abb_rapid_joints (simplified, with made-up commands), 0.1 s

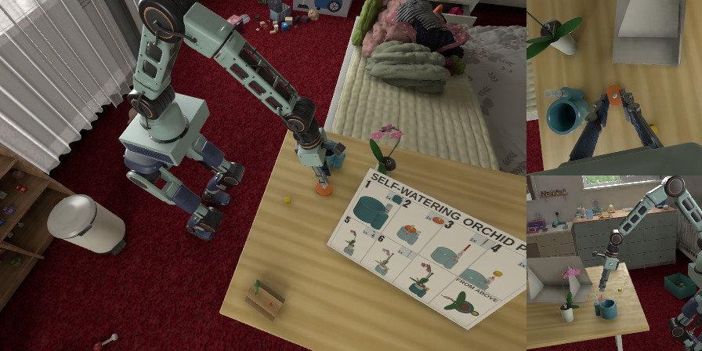R joints 5 28 4 104 0 26 -7, 614 -6 93, 37 3 -93, 9 -100 1, 27. Torso joints 286. Base. Camera 606 -459 852, -21 45 -87, 94 35 -5
MoveAbsJ [4.9,28.0,4.2,104.2,0.3,26.5,-6.9], v10, fine, tool0;
g_MoveTo 26.7;
Set_torso [285.9];
Set_base [0.0,0.0,0.0];

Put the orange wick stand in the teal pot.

MoveAbsJ [5.0,29.0,4.3,104.0,0.4,25.8,-6.9], v40, fine, tool0;
Set_base [0.2,0.1,0.0];
